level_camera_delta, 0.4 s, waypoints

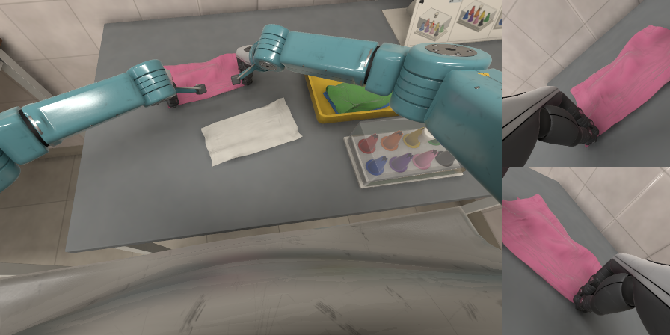R -13 531 512, -2 100 5, -38 -6 92, 0, tips 14 45 125, 22 48 125, 4 46 125. L -213 531 435, -2 100 6, 38 6 -92, 0, tips 14 -44 125, 22 -48 125, 5 -46 125. Base. Head -9 66. Camera 546, 0 91 41, 100 0 0

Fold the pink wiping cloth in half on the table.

R498492504499500500501t506533484i496479488m500490494 L497491504498500499500t506467483i497521488m500510495 B500499500 E500500
